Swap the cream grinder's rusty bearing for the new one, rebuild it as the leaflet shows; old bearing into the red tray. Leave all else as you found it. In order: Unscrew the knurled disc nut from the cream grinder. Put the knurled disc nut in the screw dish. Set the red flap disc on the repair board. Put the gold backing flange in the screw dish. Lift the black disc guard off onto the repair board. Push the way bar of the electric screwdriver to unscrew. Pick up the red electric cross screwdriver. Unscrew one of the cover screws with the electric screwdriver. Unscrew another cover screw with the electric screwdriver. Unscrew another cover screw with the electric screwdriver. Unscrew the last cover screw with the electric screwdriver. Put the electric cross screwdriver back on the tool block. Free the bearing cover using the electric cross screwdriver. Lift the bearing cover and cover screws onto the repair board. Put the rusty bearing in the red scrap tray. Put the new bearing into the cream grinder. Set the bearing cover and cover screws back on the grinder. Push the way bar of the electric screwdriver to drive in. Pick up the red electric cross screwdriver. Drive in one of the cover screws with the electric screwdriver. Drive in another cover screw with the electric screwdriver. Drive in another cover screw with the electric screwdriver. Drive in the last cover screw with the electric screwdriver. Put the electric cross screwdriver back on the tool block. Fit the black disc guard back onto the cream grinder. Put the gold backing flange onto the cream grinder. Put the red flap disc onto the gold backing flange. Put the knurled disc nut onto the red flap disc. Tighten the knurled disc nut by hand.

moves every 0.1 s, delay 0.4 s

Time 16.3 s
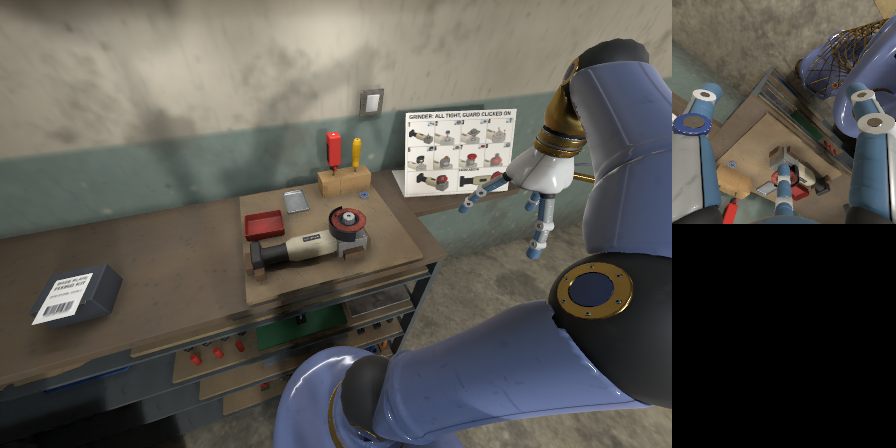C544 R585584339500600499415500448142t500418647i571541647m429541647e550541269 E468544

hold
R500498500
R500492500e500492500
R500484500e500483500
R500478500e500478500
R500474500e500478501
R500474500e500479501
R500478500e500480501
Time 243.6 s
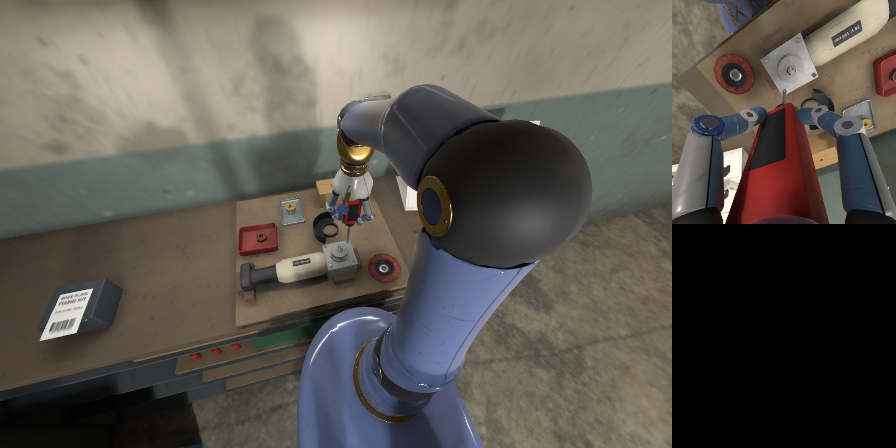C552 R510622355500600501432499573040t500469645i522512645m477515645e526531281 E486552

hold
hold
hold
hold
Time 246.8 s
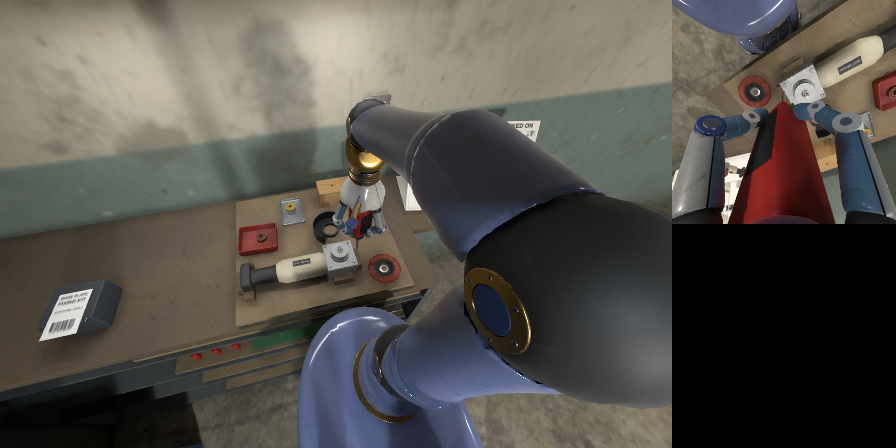C552 R514615340501600500432501573038t500472645i525505645m482521645e529531263 E486552

hold
R499508498
R498516497i462484474m533475474
R498515498
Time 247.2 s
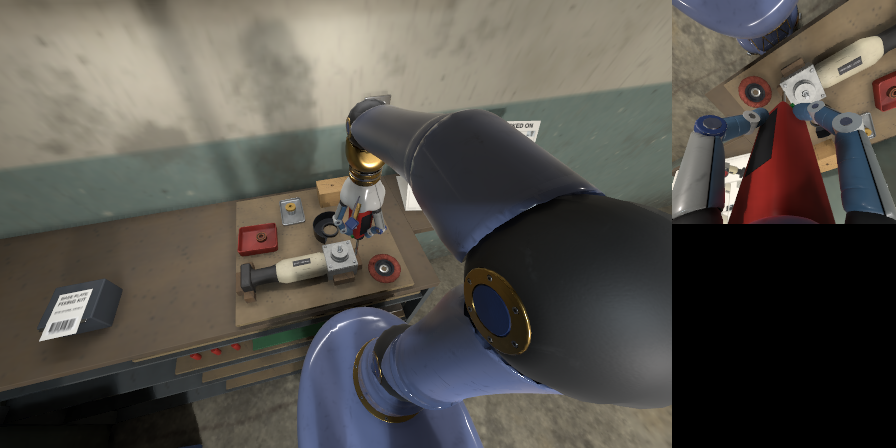C552 R514615340501600500432501573038t500472645i525505645m482521645e529531263 E486552

R499510499
R500507500
R500507500
R501507500
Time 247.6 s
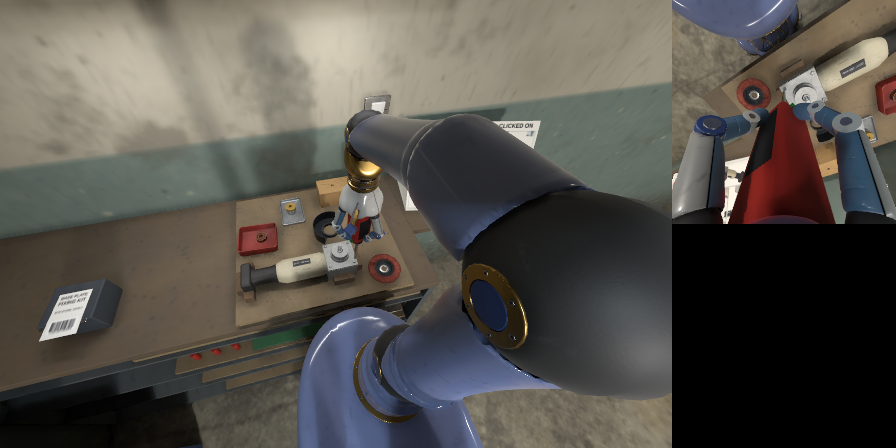C552 R513621339501600500432501573038t500472645i525505645m482521645e529531264 E486552

R501509500
R500509500i460487474m530472475
hold
hold
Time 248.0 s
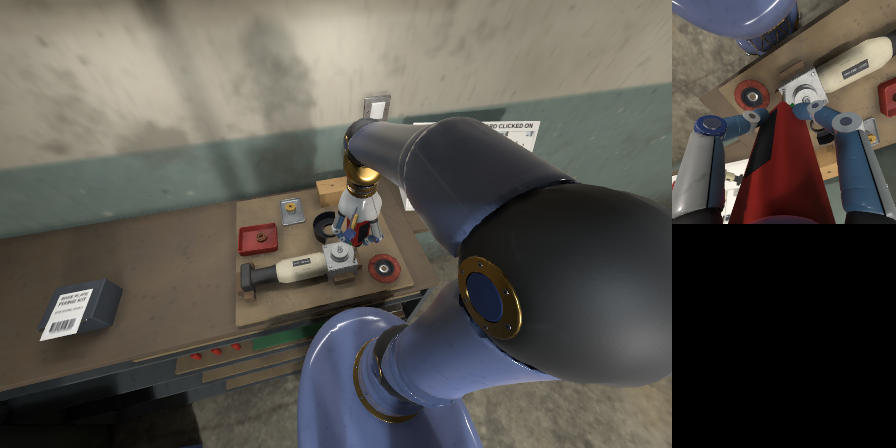C552 R513622339501600500432500573038t500472645i526505645m483521644e528531265 E486552

hold
R501509500
hold
R500509500
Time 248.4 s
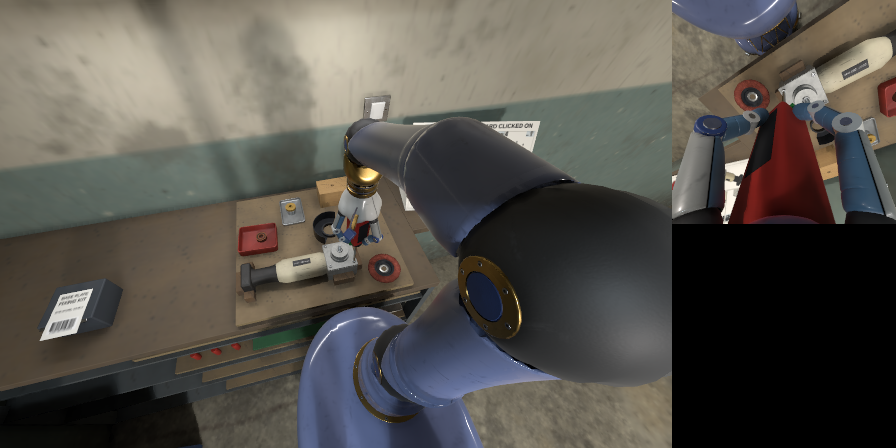C552 R513622339501600500432500573038t500472645i525505645m482521645e528531265 E486552

R500510500
hold
hold
hold
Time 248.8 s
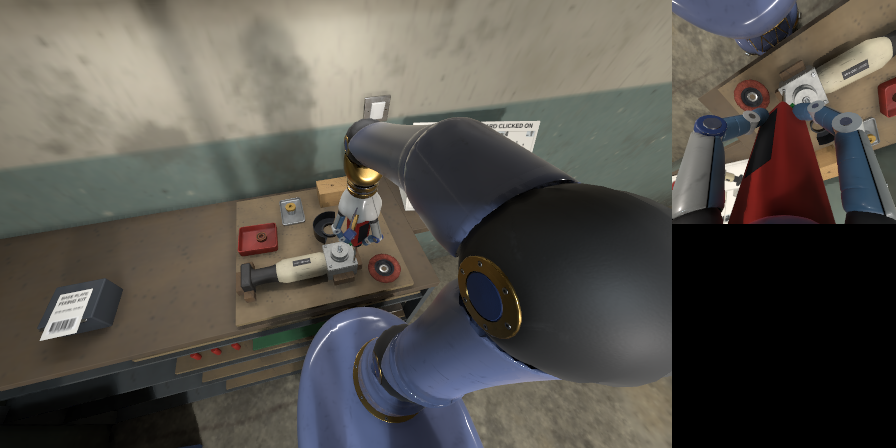C552 R513622339501600500432500573038t500472645i525505645m482521645e528531265 E486552

hold
R501510500
hold
hold
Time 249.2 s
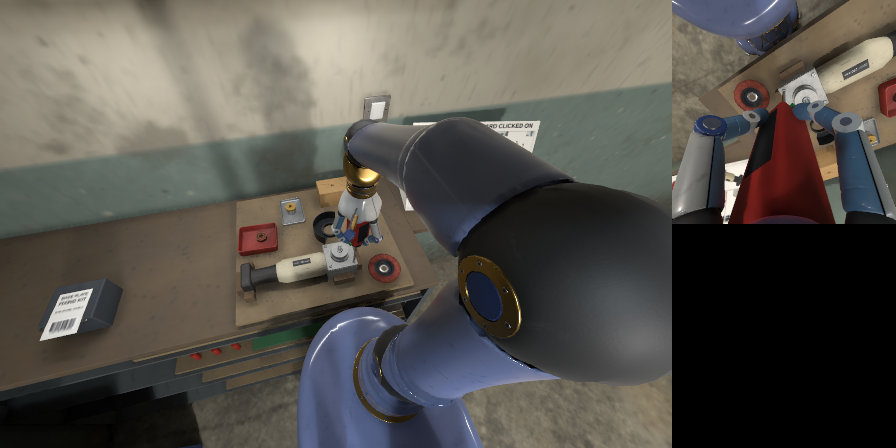C552 R513622339501600500432500573038t500472645i525505645m482521645e528531265 E486552

hold
hold
R500510500
hold
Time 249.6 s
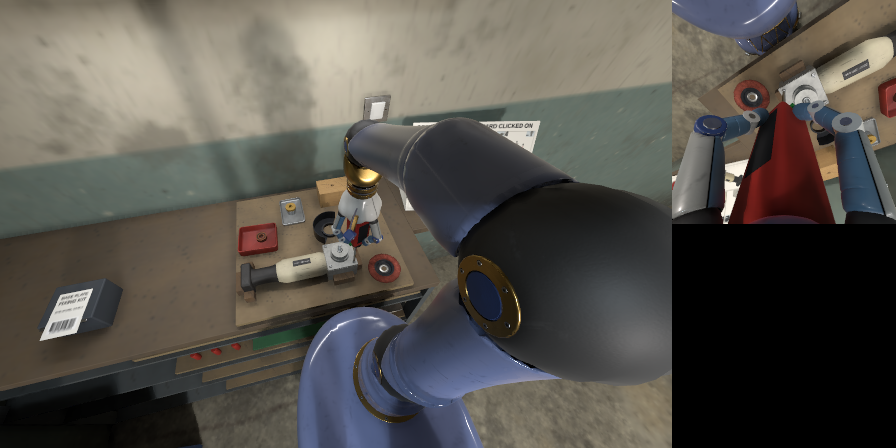C552 R513623339501600500432500573038t500472645i525505645m482521645e528531265 E486552

hold
hold
hold
hold
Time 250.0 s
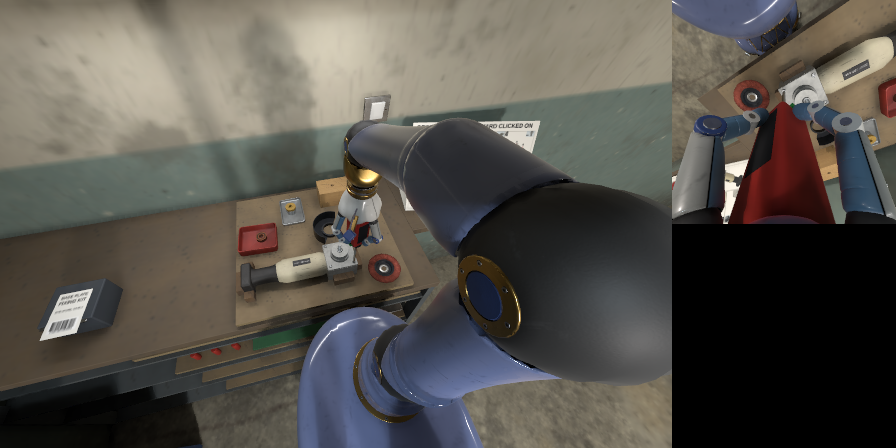C552 R513623339501600500432500573038t500472645i525505645m482521645e528531265 E486552

hold
R501508500
hold
hold
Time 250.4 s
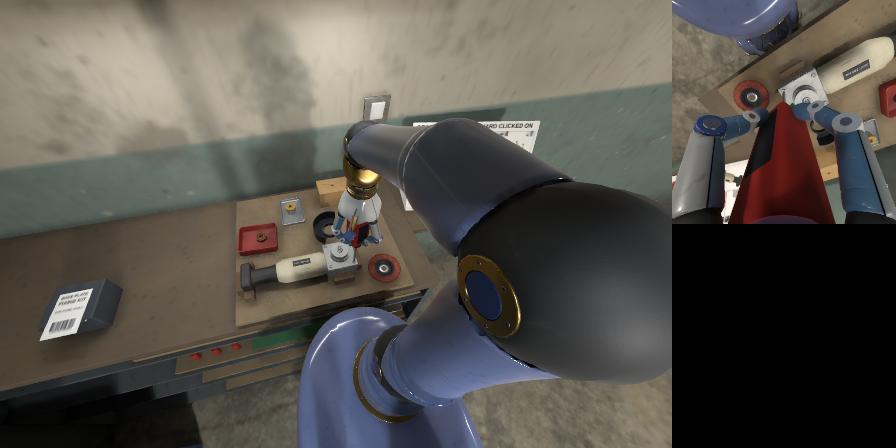C552 R513623339501600500432500573038t500472645i525505645m483521644e528531265 E486552

R500508500499501500500
R500506500499496500500
R500504500499489500500
R501503500500486500500
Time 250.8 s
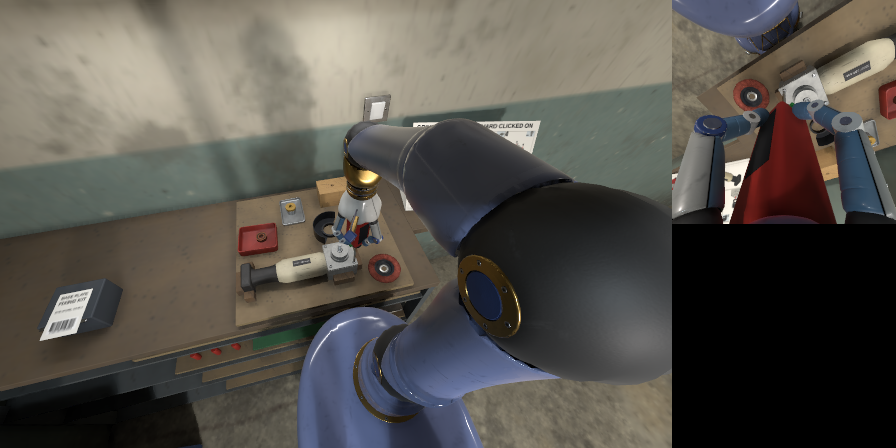C552 R513623339501600501430500572038t500473645i526504645m483522644e528531265 E486552

R501502500500486500500
R500501499500488500500
R500500500499490500500
R500497500500493499500
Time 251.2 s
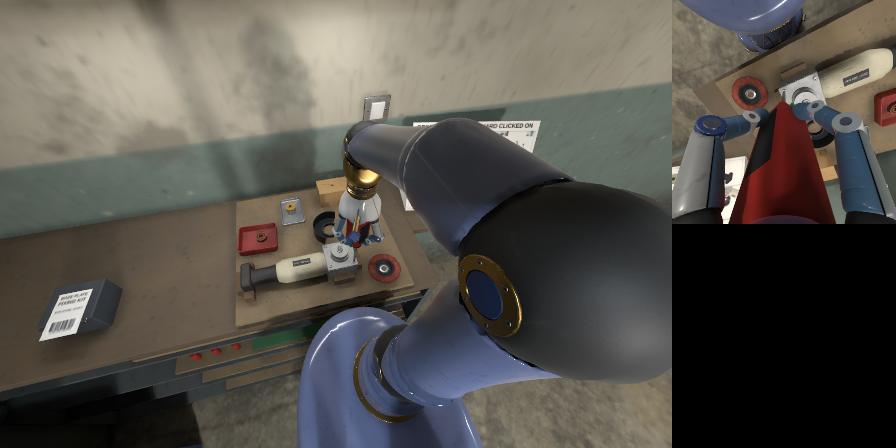C552 R513623339501600500421500562038t500472645i525505645m483521644e529531265 E486552

R500494500500496499500
R500490500500503500500
R499486500500510500500i462485473m532473474
R493489498500512500500
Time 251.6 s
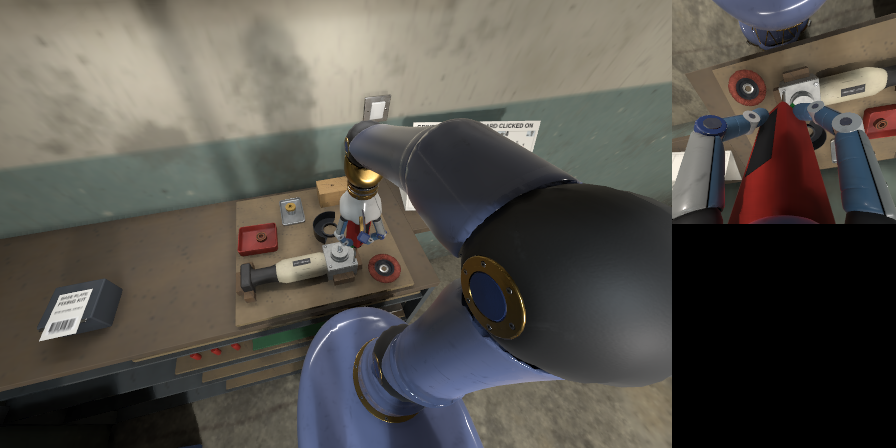C552 R513623338501600500413501549038t500472645i525506645m482520645e529531264 E486552

R484493497500510500500
R474493495500510500500
R469492493499511500500
R472492493499510500500
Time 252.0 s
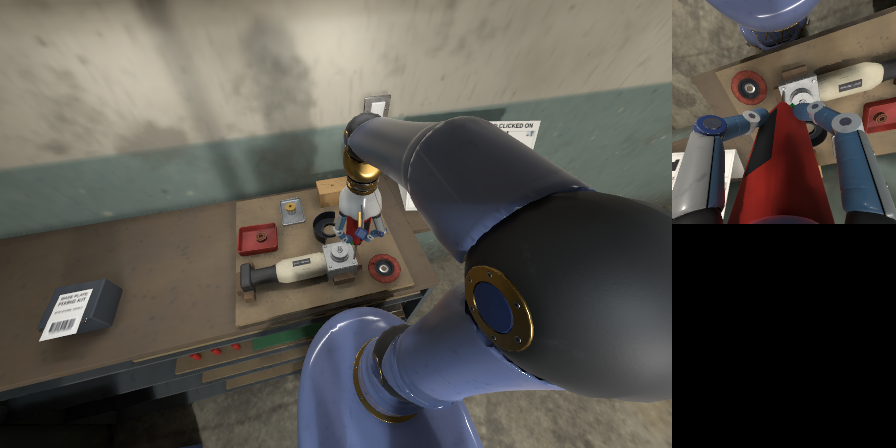C552 R512619338501600500419500559038t500472645i525505645m482520645e529531263 E486552

R479494496500508500500
R489497498
R496498499500501501500i462485474m532474474
R500499500
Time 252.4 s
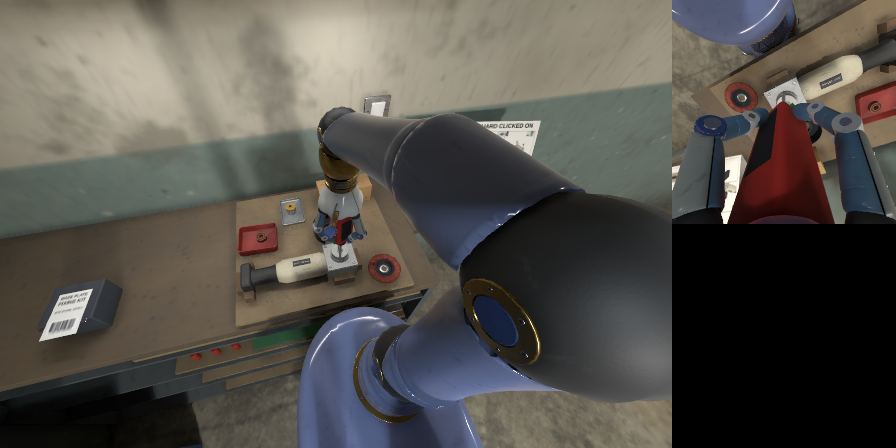C552 R500616336501600500429501571038t500472645i525505645m482520645e528531263 E486552

hold
hold
hold
hold
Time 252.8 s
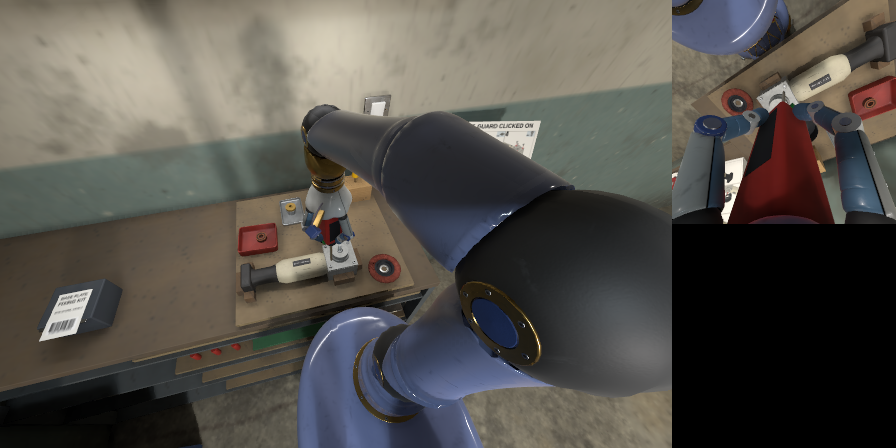C552 R497615336501600500432500573038t500472645i525505645m482521645e528531264 E486552

R499507498
R499515497
R499515499i462484474m533475474
R500510500
R500508499
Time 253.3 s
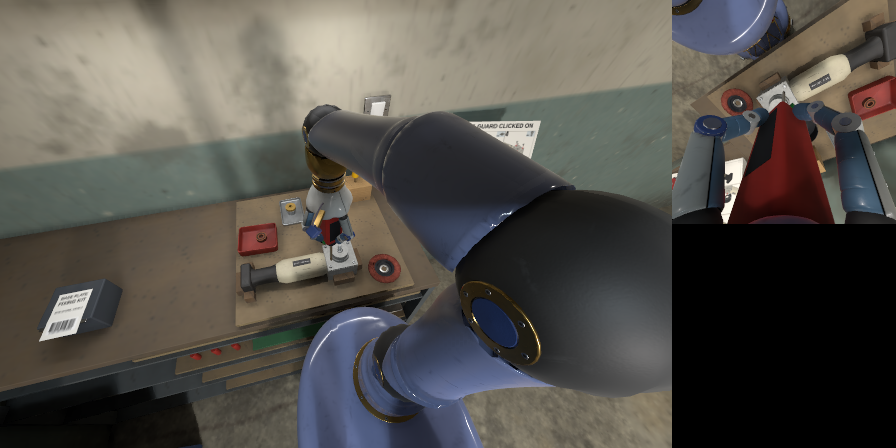C552 R497616335501600500432500573038t500472645i525505645m482521645e528531264 E486552

R500507499
R500507500
R500508500
R500509500i460487474m530472475
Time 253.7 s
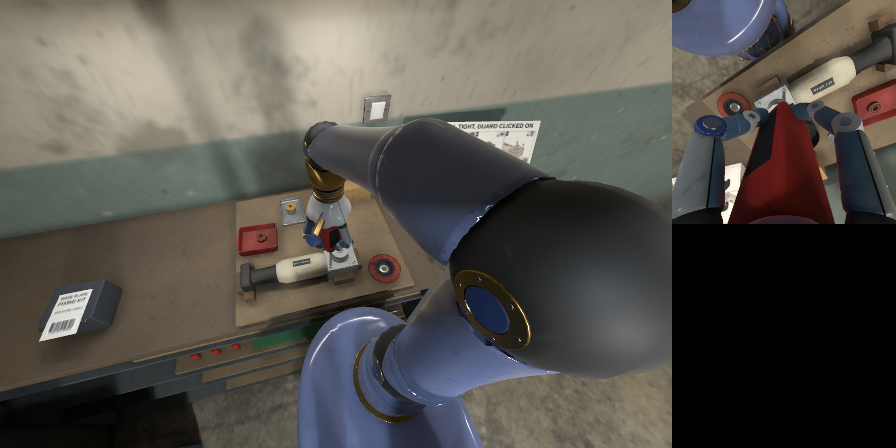C552 R496622335501600500432500573038t500472645i525505645m483521645e527531266 E486552

hold
hold
hold
R501509500
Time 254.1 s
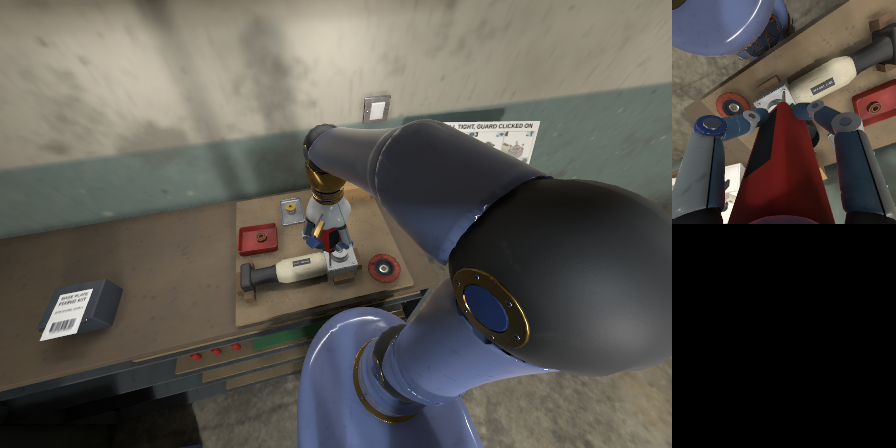C552 R496622335500600501432500573038t500472645i525505645m482521645e527531266 E486552

hold
hold
R500509500
hold
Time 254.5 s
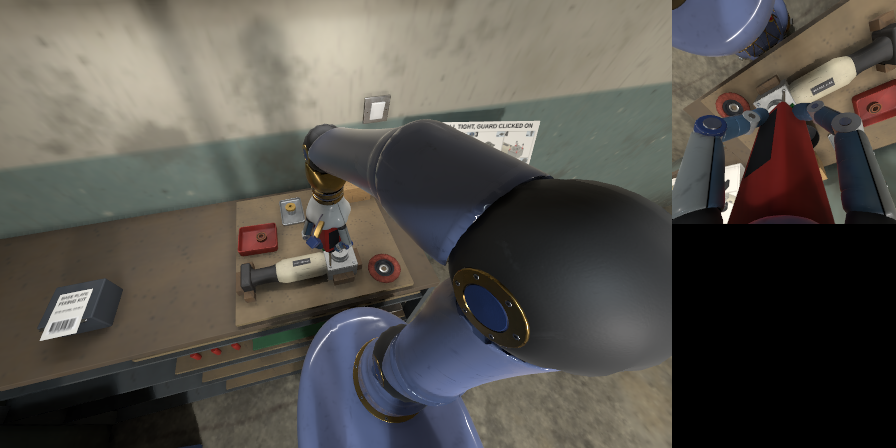C552 R496622335500600501432500573038t500472645i525505645m482521645e527531266 E486552

R500509500
hold
R501509500
hold
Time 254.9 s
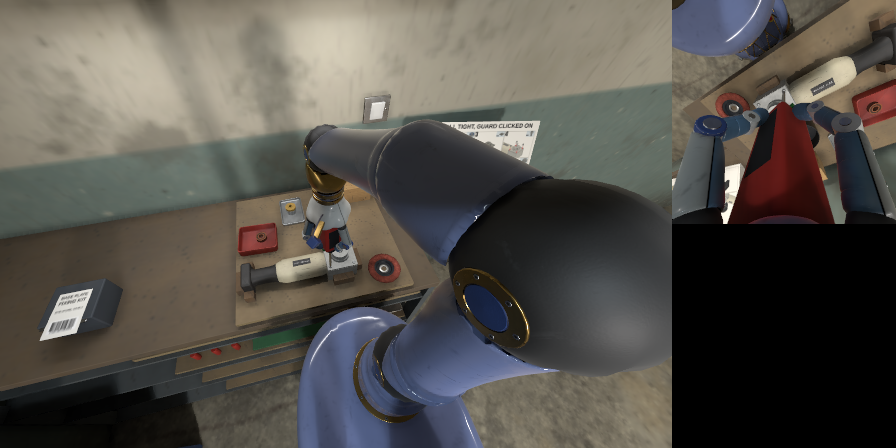C552 R496622335500600501432500573038t500472645i525505645m482520645e527531266 E486552

hold
R500509500
R500510500
hold
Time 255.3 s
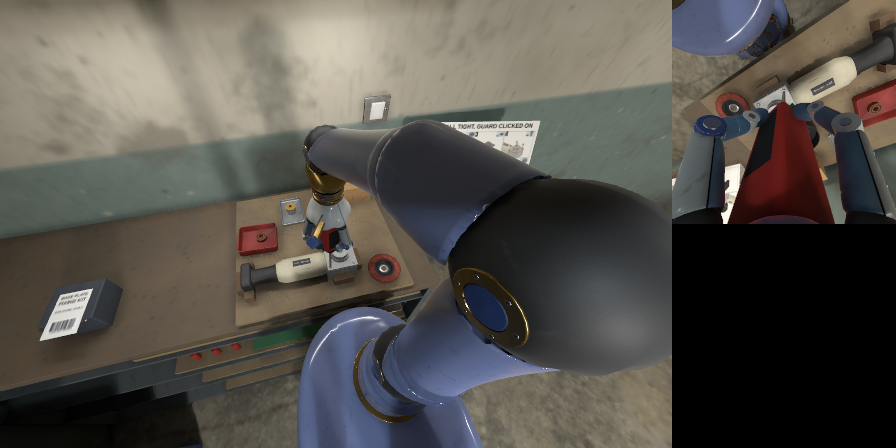C552 R496623335500600501432500573038t500472645i525505645m482521645e527531266 E486552

hold
hold
hold
hold
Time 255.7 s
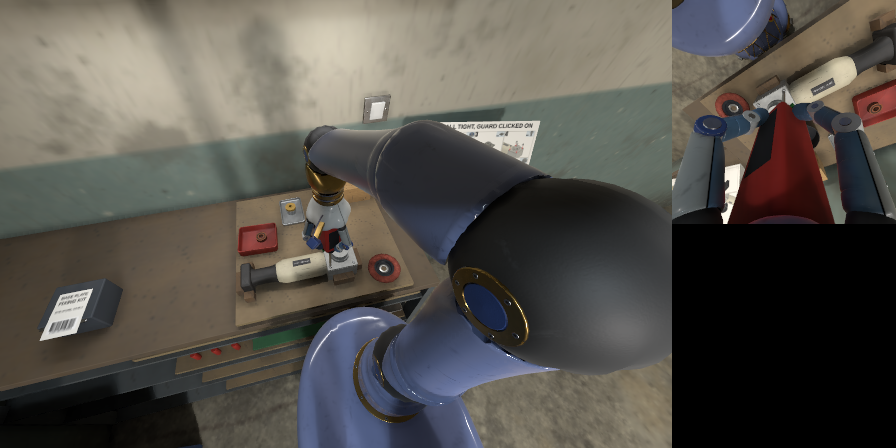C552 R496623335500600501432500573038t500472645i525505645m482520645e527531266 E486552

hold
hold
hold
hold
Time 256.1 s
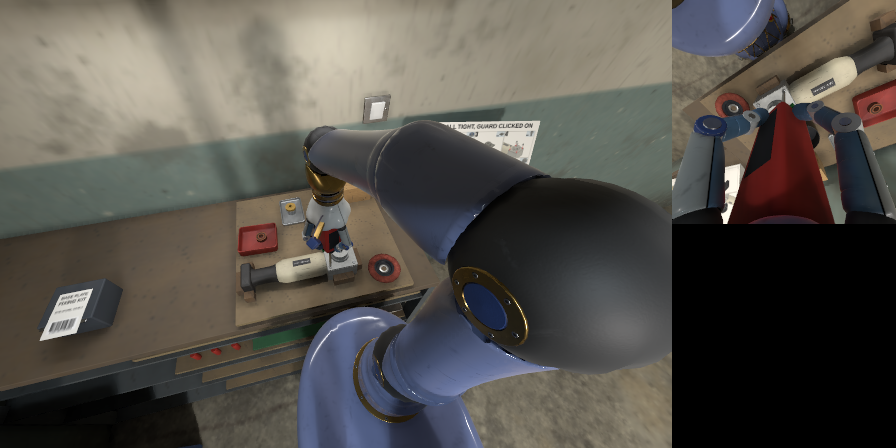C552 R496623335500600501432500573038t500472645i525505645m482520645e527531266 E486552

hold
hold
R501507500499501500500
R501506500499496500500
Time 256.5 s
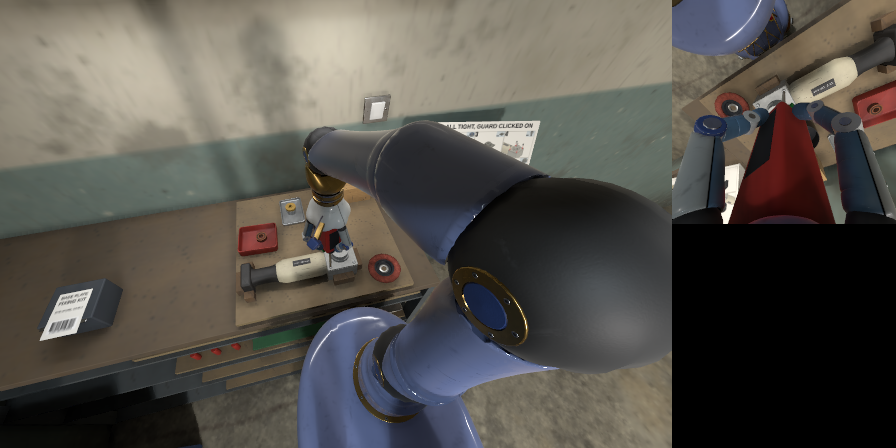C552 R496623335501600501431500572038t500473645i526503645m484522644e527531266 E486552

R501504500499490500500
R501503500499487500500
R500502500499487500500
R500501499500488500500
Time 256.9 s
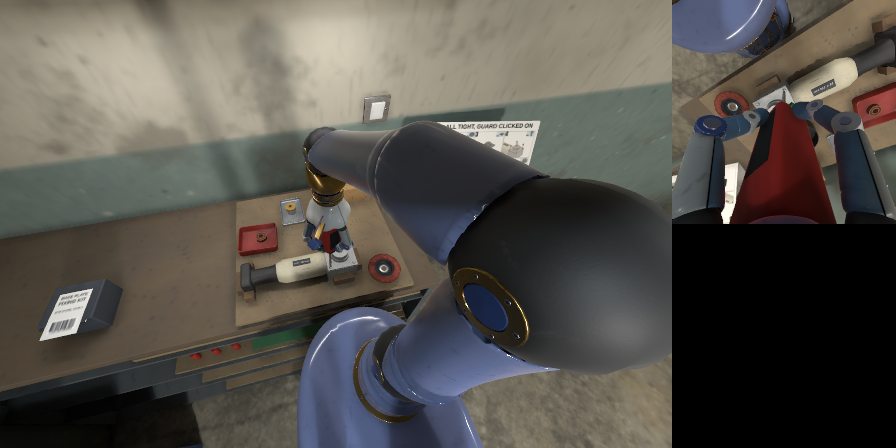C552 R496623335501600501428500569038t500472645i526504645m484522644e527531266 E486552

R500499499500490499500
R500497499500492499500
R500494500
R501489500500503500500i461486473m531473474
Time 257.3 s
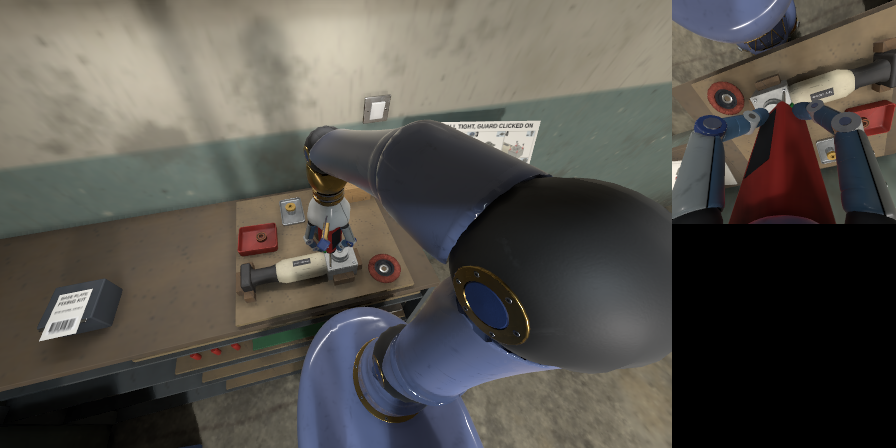C552 R497623335500600500416500555038t500472645i525504645m483521644e528531266 E486552

R501485502500510500500
R499488508499512500500
R496493518499510500500
R493493529500510500500
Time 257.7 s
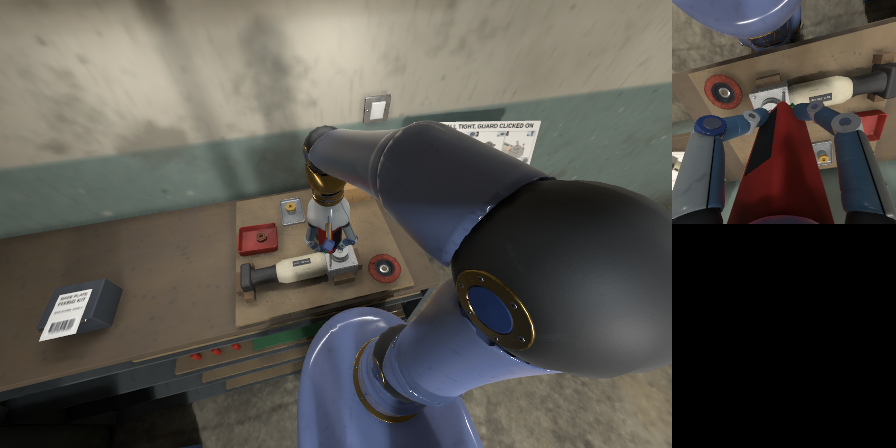C552 R497621335500600501414500551038t500472645i525505645m482521645e528531265 E486552

R493492534500511499500
R494493530500510499500i462485473m532474474
R495495523500508500500
R497496512
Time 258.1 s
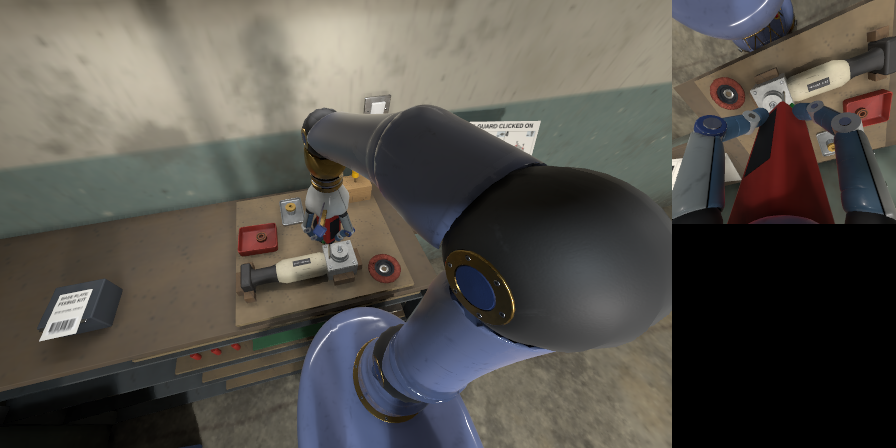C552 R495617342500600500424500565038t500472645i525505645m482521645e526531271 E486552

hold
R500499500501500500500
hold
hold
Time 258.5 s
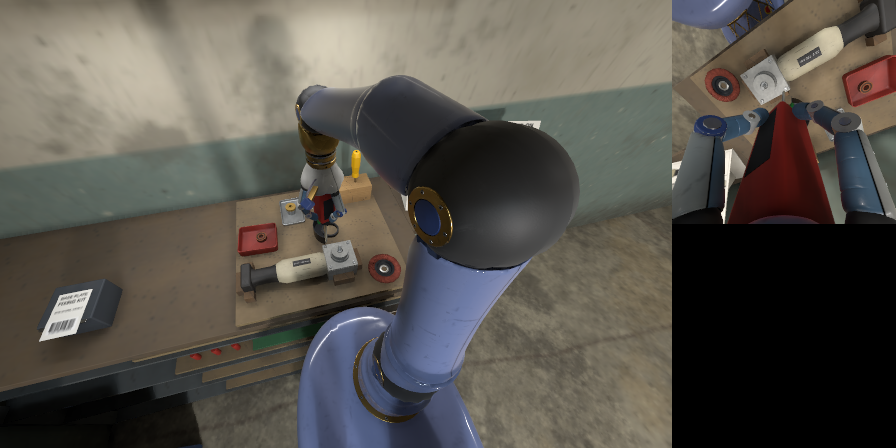C552 R493615352501600499432502573038t500472645i525504645m483521645e524532281 E486552

hold
hold
R500508499
R499516499
R499515499
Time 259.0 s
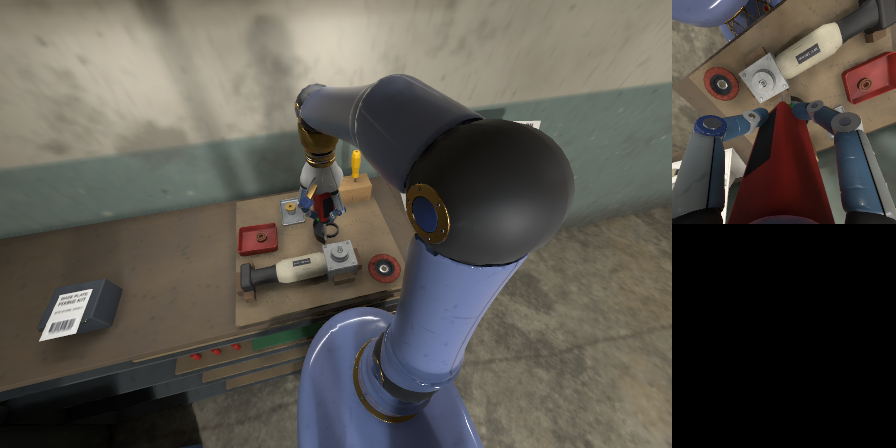C552 R493615352501600500432501573038t500472645i525504645m483521645e524532281 E486552

R500510500i462484473m532475474
R500508499
R500507500
R500507500
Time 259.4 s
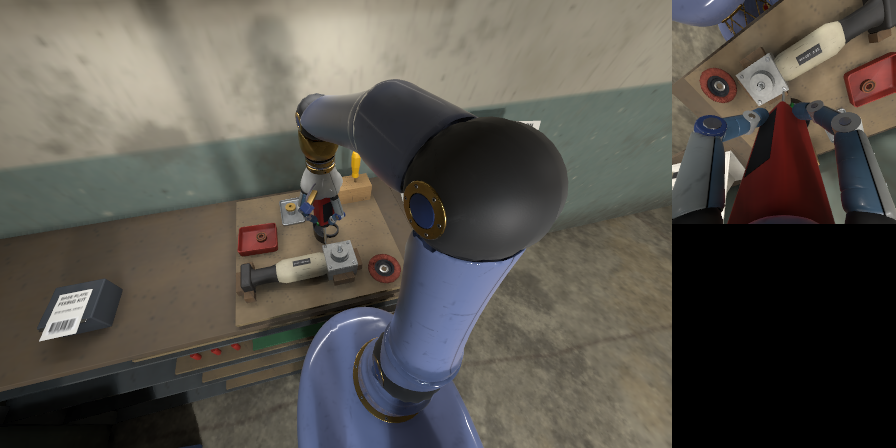C552 R493621352501600499432501573038t500472645i525504645m483521645e523532282 E486552

R500509500
Ri460488473m529471475
hold
R500509501
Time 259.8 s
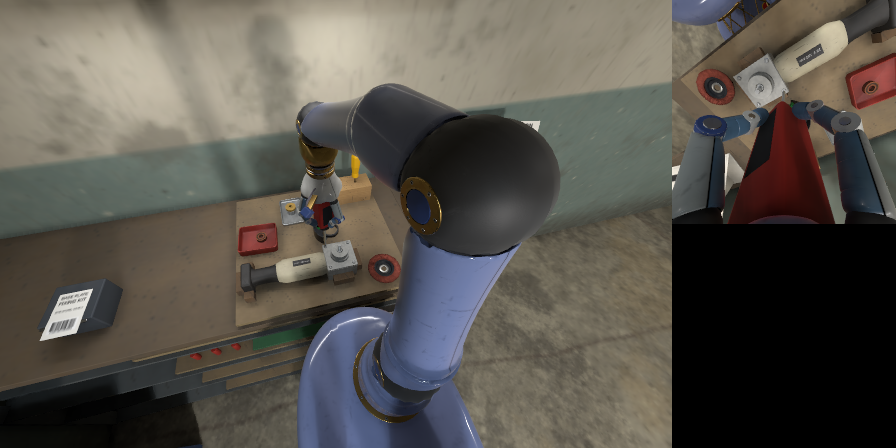C552 R492622352501600500432501573038t500472645i525504645m483521644e523532283 E486552

hold
hold
hold
R500509500
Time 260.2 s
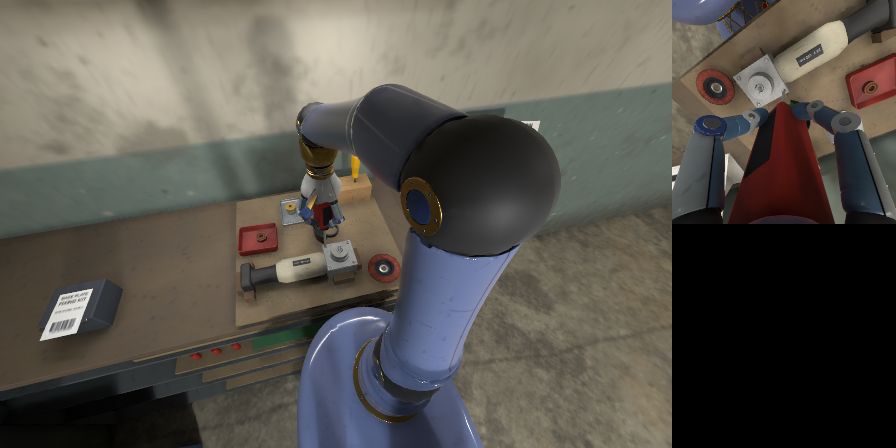C552 R492622352501600500432501573037t500472645i525504645m483521644e523532283 E486552

hold
R500509501
R500510501
hold
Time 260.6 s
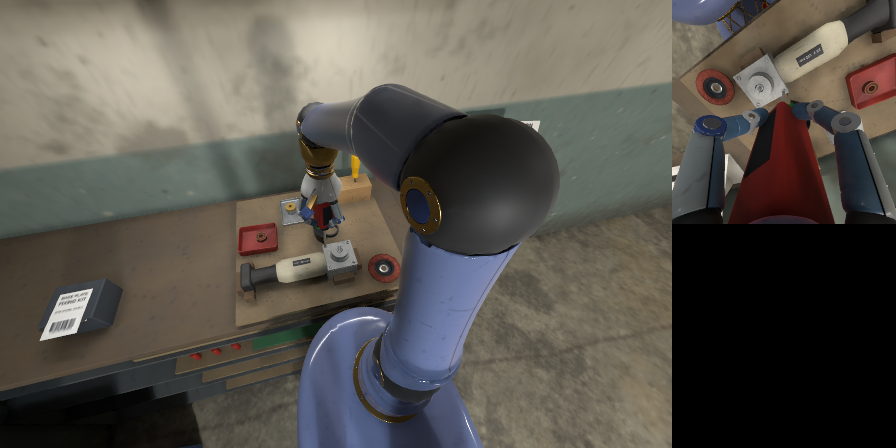C552 R492622352501600500432501573037t500472645i525504645m483521644e523532283 E486552

hold
hold
hold
hold
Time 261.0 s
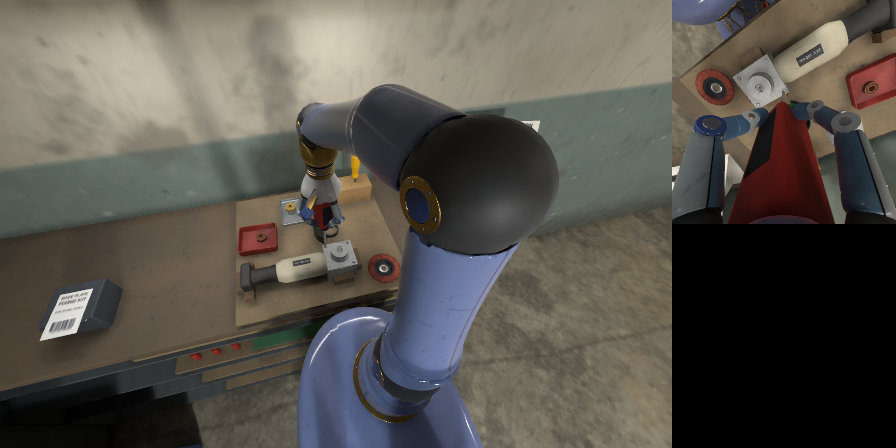C552 R492622352501600500432501573037t500472645i525504645m483521644e523532283 E486552

R500510500
hold
hold
hold
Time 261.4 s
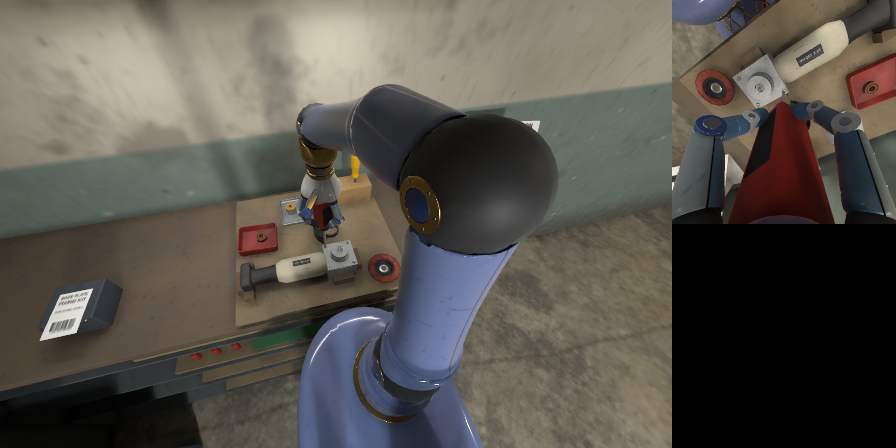C552 R492623352501600500432501573037t500472645i525504645m483521644e523532283 E486552

hold
hold
R501509501
hold
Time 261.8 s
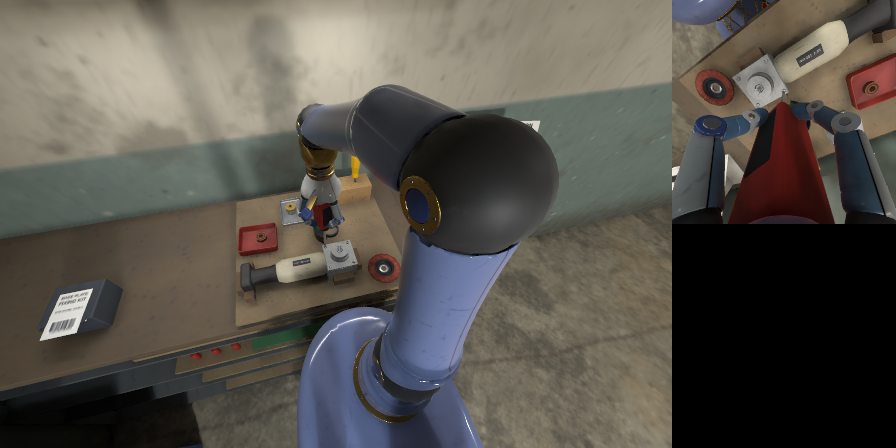C552 R492623352501600500432501573037t500472645i525504645m483521644e523532283 E486552

R500508501500501500500
hold
hold
hold
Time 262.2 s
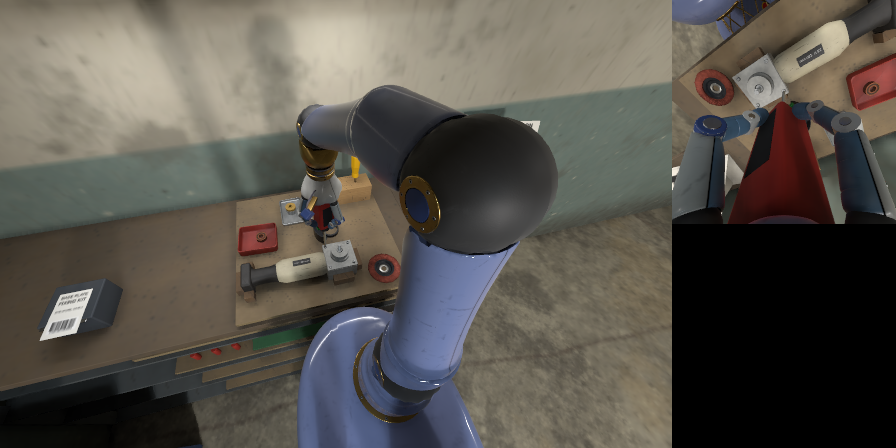C552 R493623352501600500431501573038t500472645i525504645m483521644e523532283 E486552

R500508500500501500500
R500506500500495500500
R500504500500489500500
R500503500500487500500
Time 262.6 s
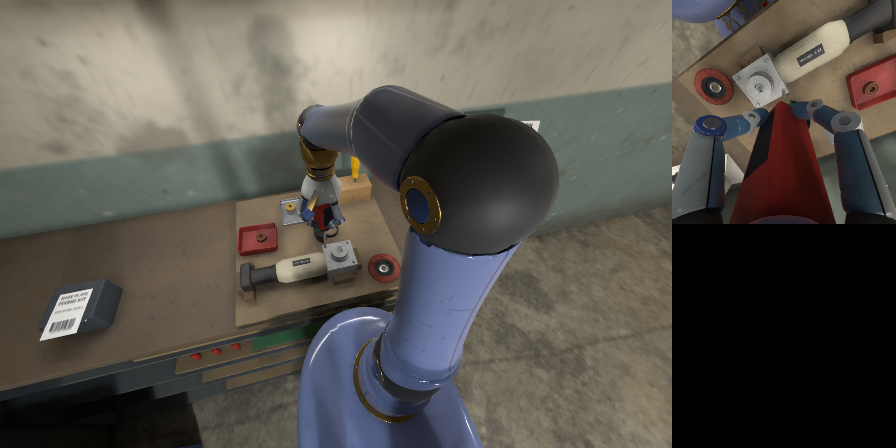C552 R492623353501600500431500572038t500472645i526503645m484521644e523532283 E486552

R500502500500487500500
R500501500500488500500
R500500500500490500500
R500497500500492500500
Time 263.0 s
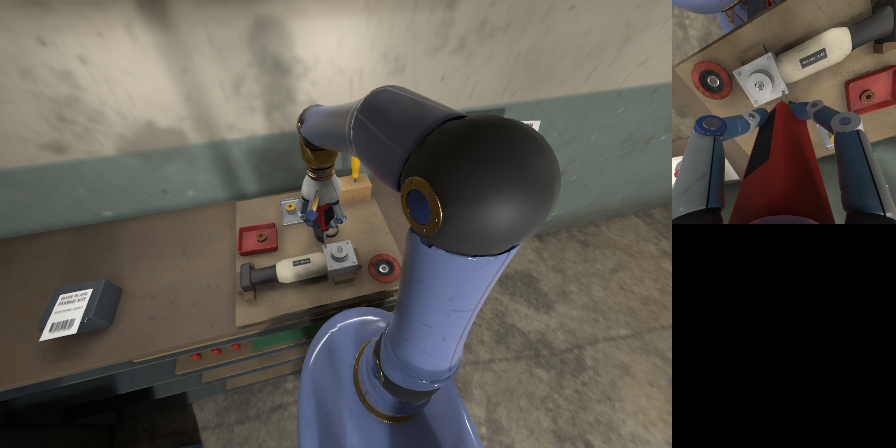C552 R493623352501600500420500560038t500472645i525504645m483521644e523532283 E486552

R500494500i461487473m531472474
R500490500501504500500
R501486500501510500500
R501489500500508500500
